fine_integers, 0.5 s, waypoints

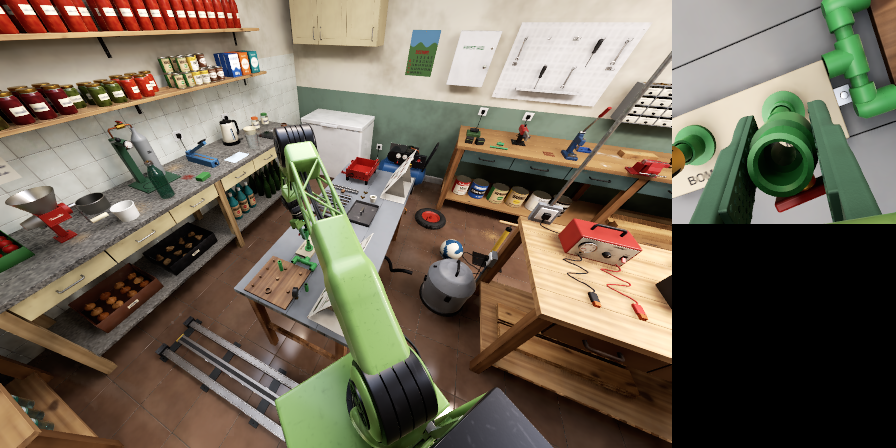R 880 -146 130, -31 -14 -94, -47 88 2, 34. Base. Camera 13 153 1041, 65 -36 -67, -49 -87 0
87987,-14598,13039,6859,-27114,912,3381,0,0,0

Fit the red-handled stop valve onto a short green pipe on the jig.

88390,-15513,11639,5566,-27219,992,0,-9,-16,-1
